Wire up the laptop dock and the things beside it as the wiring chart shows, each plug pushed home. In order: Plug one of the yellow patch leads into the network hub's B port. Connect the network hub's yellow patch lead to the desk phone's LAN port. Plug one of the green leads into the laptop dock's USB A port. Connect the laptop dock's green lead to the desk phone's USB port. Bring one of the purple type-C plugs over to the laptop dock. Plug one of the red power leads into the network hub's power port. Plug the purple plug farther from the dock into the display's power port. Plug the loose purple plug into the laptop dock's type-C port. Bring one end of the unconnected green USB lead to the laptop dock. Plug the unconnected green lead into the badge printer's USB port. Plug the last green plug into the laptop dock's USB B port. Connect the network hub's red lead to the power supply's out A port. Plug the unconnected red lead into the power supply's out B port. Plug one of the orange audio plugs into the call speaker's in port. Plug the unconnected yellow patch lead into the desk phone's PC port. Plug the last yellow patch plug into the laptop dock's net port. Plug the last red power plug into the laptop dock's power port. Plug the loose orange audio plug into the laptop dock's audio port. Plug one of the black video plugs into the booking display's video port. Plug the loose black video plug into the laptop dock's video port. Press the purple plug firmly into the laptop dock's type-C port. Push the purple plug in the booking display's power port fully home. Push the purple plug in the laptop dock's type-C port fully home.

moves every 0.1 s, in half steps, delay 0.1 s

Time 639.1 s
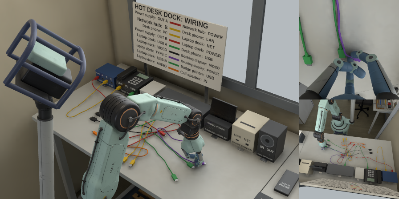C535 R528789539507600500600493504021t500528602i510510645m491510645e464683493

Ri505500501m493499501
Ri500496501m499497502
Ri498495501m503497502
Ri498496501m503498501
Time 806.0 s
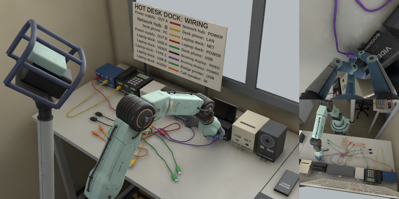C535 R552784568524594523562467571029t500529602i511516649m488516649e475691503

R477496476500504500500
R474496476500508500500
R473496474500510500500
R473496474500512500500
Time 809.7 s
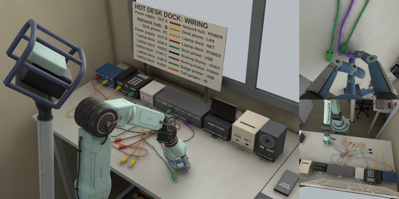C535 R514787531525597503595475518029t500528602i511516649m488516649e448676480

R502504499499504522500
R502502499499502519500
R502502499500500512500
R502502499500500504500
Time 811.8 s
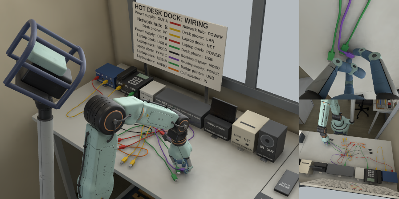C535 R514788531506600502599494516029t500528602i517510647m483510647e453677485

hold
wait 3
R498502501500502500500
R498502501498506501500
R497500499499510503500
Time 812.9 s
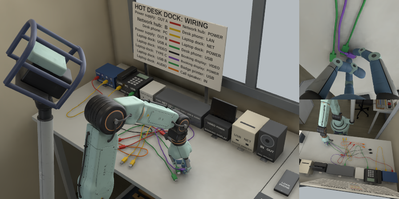C535 R513788531504600501600496505029t500529602i517509647m483510647e454678485

R496504500498506501500
hold
R497502499
hold
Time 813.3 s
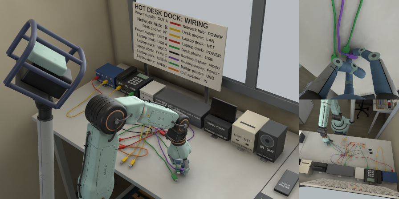C535 R513788531503600499600497498029t500528602i517509647m483510647e454678485

R500500500
hold
hold
hold
hold
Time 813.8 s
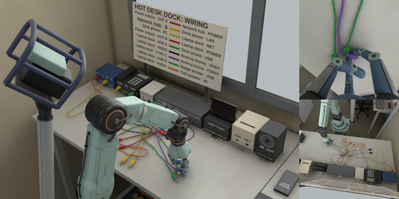C535 R512788531503600499600497498029t500529602i517509647m483510647e454678485

Ri498499500m502499500
hold
hold
hold
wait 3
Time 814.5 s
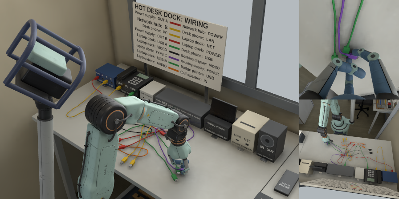C535 R512788530503600499600497498026t500529602i515508647m485509647e454678485

hold
hold
hold
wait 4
Ri492496500m508495500
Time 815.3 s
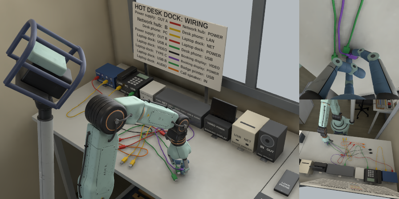C535 R512788530503600499600497498026t500528602i515508647m485509647e454678485

hold
Ri492496499m508495499
Ri487494497m512495496
R502500499i483494495m517494494
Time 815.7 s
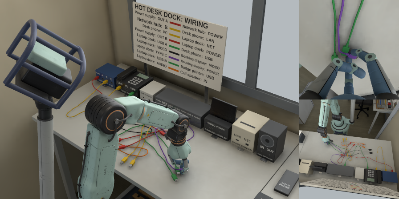C535 R512788530504600499600496498021t500529602i513505648m487505649e454678485

Ri481495493m521495491
Ri476496489m525496488
Ri475498487m527498485
Ri475502487m528501485
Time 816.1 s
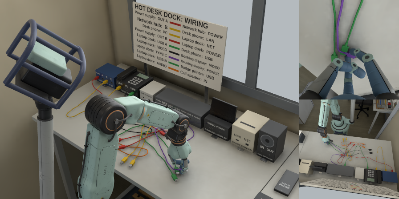C535 R513788530504600500600496498019t500528602i512503650m488503649e454678485

hold
hold
hold
hold
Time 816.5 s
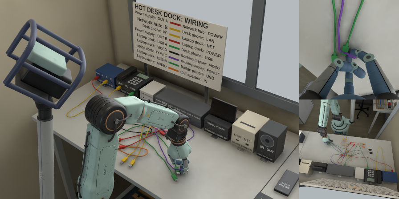C535 R513788530503600499600496498020t500528602i512506650m490506649e454678485

R500498500
R500496500
R500494500
R500494500
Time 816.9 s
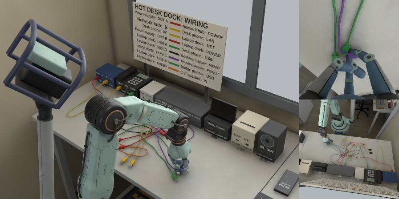C535 R513788530503600499600497498020t500529602i513506650m490506649e454678485

hold
hold
hold
hold
hold
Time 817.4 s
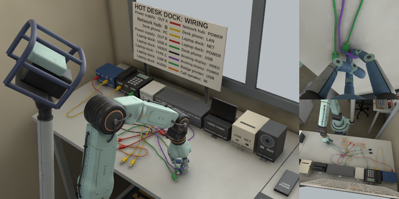C535 R513787530503600499600496498020t500529602i513507650m490506649e454677485

hold
hold
R501494502
R503490505
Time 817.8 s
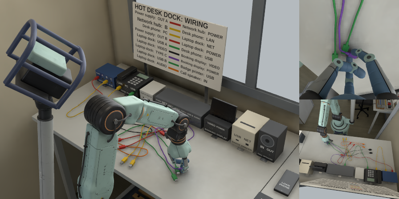C535 R513787530503600499600497498020t500528602i513507650m490506649e454677485

R511486510
R517484518
R527486526500498500500
R533490532502496499500
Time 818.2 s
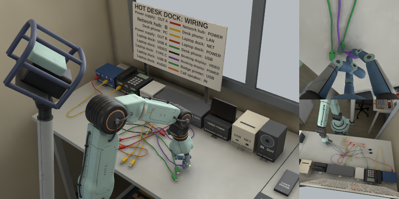C535 R516784533503600499600497499020t500529602i513507650m491506649e455678486

R536492534501488497500
R536494534500478496500
R535496533501472495500
R533496529503470494500
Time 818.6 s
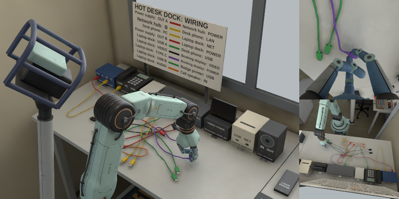C535 R524782541505600500599495511021t500528602i514507650m491507649e460680490

R532496528503468494500
R530498529503466494500
R529498527503466494500
R529498527503464494500
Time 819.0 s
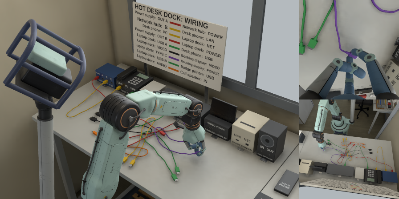C535 R531781547509599504593490535021t500529602i514507650m491507649e464683494

R531498526505464493500
R531498526506466494500
R530498529504468495500
R532498530504468495500
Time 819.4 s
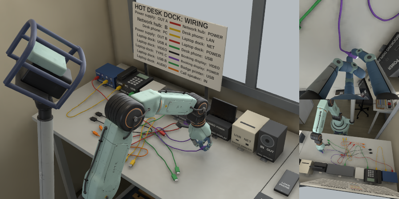C535 R538781553512599510580485558021t500528602i514507650m491507649e468685496

R532500530504470495500
R535500533505474497500
R536502534503482498500
R536502537503488498500
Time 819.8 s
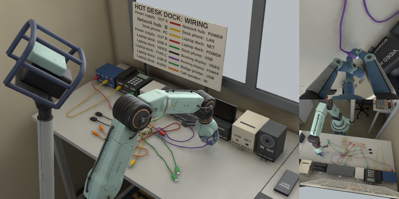C535 R545781561511598515566481573021t500529602i514507650m491507649e473689500

R533502536
R529502534
R524502530
R518502522
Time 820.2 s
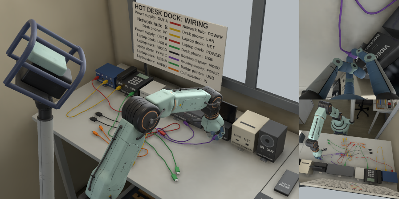C535 R552781568511598517563480575021t500528602i514507650m491507649e479695505

R511502515
R507500508
R503500505
R501500502
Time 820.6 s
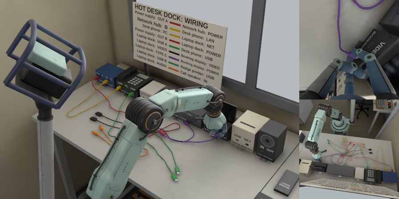C535 R555781571511598517563480575021t500529602i514507650m491508649e482698508

hold
hold
hold
hold
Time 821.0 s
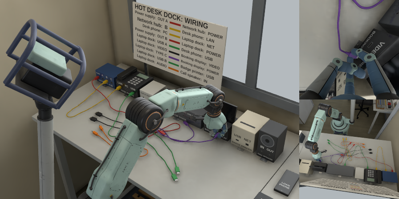C535 R555781571511598517563480575021t500529602i514507650m491509649e482698508

hold
hold
hold
hold
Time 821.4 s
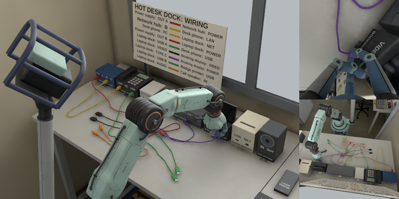C535 R555781571511598517563480575022t500528602i514506650m491510649e482698508

hold
hold
hold
hold
R500500500500502500500
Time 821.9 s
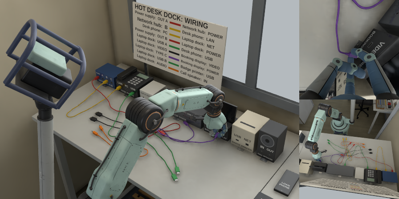C535 R555781571511598517563480575022t500528602i514506650m491510649e482698508

R500500500500506500500
R499502498502510499500
R499502498503514501500
R499500498503514501500
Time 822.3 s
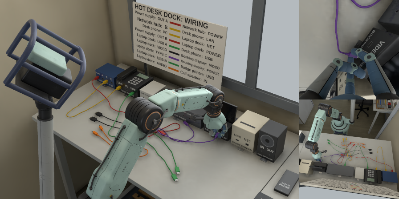C535 R555782571512598517566479572022t500529602i514506650m491510649e482698508

R500500500503512501500
R500502500503508501500
R500502500500506500500
hold
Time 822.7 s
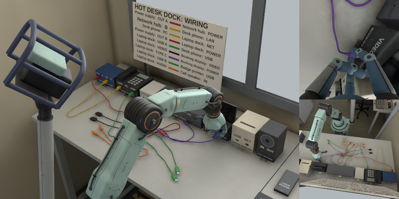C535 R555782571513597518572478566022t500528602i514506650m491510649e481697507

R498500501500500500500
hold
hold
hold
hold
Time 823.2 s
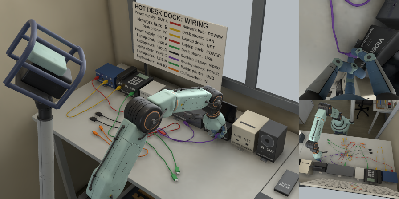C535 R554782571514597518573478565022t500529602i514506650m491510649e481697507

R503500501
hold
R503502501
R504500502
hold
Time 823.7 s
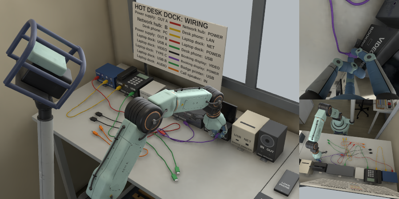C535 R555782571514598518573478565022t500528602i514506650m491510649e482698508

R502500503
R502500503
R502500503
hold
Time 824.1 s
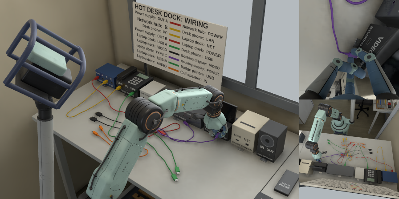C535 R556782572513598518573478565022t500529602i514506650m491510649e482698508

R502500503
hold
R504500502
hold
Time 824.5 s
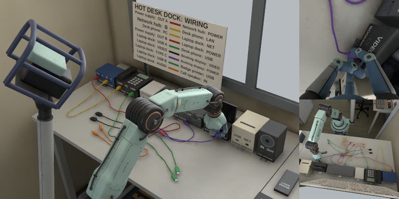C535 R556782572513598518573478565021t500528602i513505650m491510649e482699508

hold
hold
hold
hold
hold
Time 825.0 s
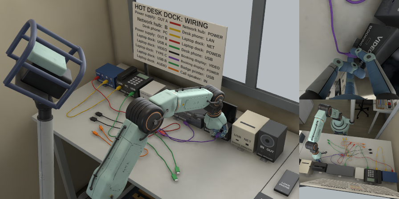C535 R556782572513598518573478565021t500528602i513504649m491509649e482699508

R501500502502498499500
hold
R501500502503496498500
hold
R501500502502496496500
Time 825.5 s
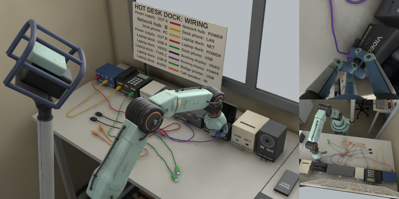C535 R556782572514597519572477566021t500529602i513504649m491509649e482698508

R502500503502496496500
R502500503503496498500
R502502503502496499500
R502500503502496499500
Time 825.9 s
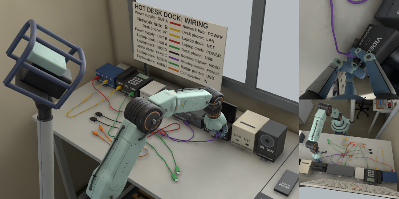C535 R556782572515597521569474567020t500528602i513504649m490508649e481697507

R502500503503496498500
R501500502503496498500
R501500502503496498500
hold
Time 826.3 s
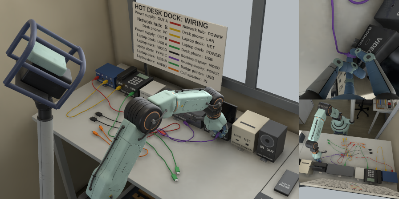C535 R556782573515596523567473569020t500529602i513504649m490508649e481697507

R502500503
hold
hold
hold
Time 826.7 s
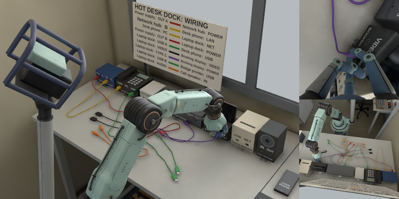C535 R556782573516596524566472569020t500528602i512504649m490507649e481697506

hold
R504500502500496500500
R504500502500494500500
R504500502501494497500
R504500502501494497500
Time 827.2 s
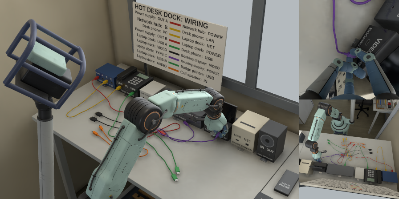C535 R556782573515596524565472571020t500529602i512504649m490507649e481697507

R502500503502500499500
R501500506500506500500
R501498506500508500500
R501500506502510499500
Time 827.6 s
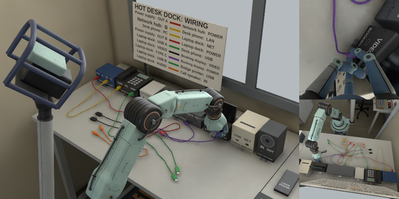C535 R556782573516596524565471571019t500529602i512503649m490507649e481697507

R500500507502510499500
R500498507502508499500
R503500505502500499500
R504500502500494500500
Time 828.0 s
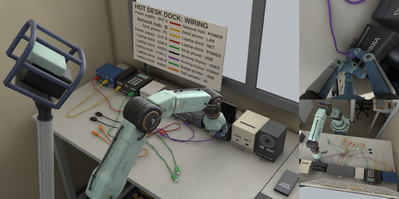C535 R556782573518596524569471566019t500528602i512503649m490506649e480696507

R505500501500492500500
R504500502500492500500
R504500502502496499500
R502500503502502499500
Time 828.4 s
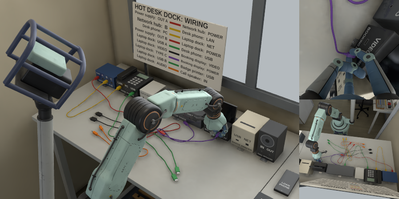C535 R556782573516596524566471569019t500529602i512503649m489506649e481697507

hold
hold
hold
hold
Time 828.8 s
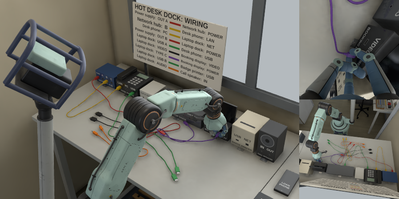C535 R556782573516595525567471569019t500528602i512503649m490506649e481697506

hold
R505500504502496499500
R506500503502492499500
R506500503502492496500
R505500504502494496500
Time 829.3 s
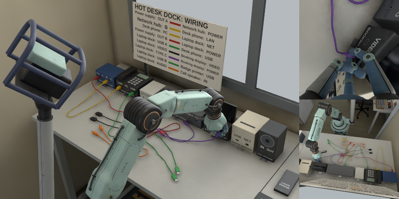C535 R557782573516595526564470570019t500529602i512502648m489505648e481697506

R503500505503498498500
R504500507503504498500
R502500508503508498500
R501500509503510498500
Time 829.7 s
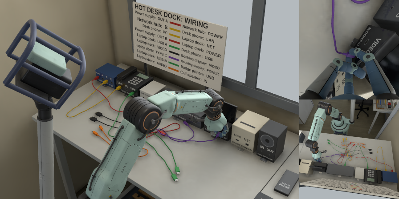C535 R557782573517595527563468571019t500528602i512501648m489505648e481696506

R501500509502510496500
R502500508502508496500
R503500505503500498500
R505500504503492498500
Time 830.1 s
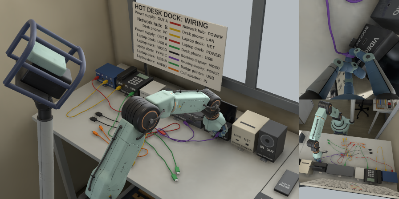C535 R556782574521594527567466566018t500528602i512501648m489504648e479695506

R506500503502490499500
R506500503500492500500
hold
R503500505502502499500
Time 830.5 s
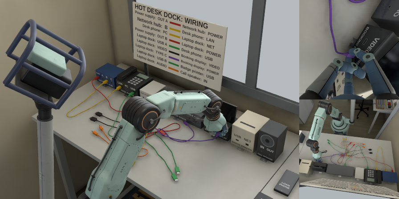C535 R557782574519594529564465569018t500529602i512501648m489504648e480695505

hold
hold
hold
hold
R506500506501496497500
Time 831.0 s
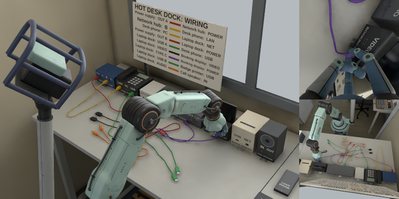C535 R557782574519594529564465568018t500528602i512501648m489504648e480695505

R507500505501494497500
R506500503502492499500
R505500504502492499500
R504500507502500499500
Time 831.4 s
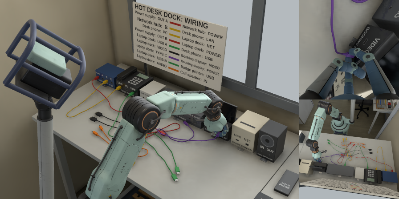C535 R557782574519593531561465571018t500529602i512501648m489504648e480695505

R502500508502508499500
R501500509503510498500
R501500509503510498500
R502500511502512499500
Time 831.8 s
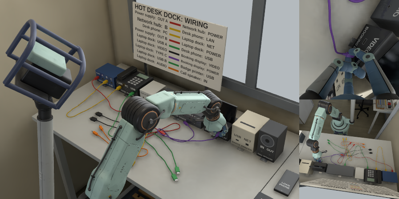C535 R557782574521593531564464568018t500528602i512501648m489503648e479695505

R503500510501510497500
R504500507501502497500
R506500506502494499500
R507500505502490499500
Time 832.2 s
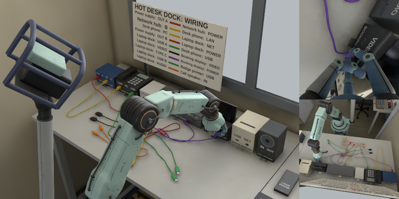C535 R556782575522593530567463565018t500529602i512500648m489502648e479694505

R506500503502490499500
R506500506502496499500
R506500506502502499500
hold
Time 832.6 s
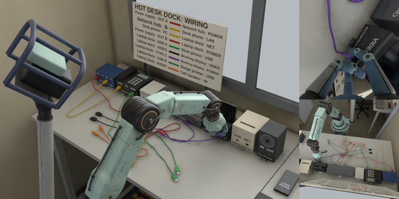C535 R557782574521593531564463568018t500529602i512500648m489502648e479695505

hold
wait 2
R506500506500496500500
R507500505500492500500
R507500505501490497500
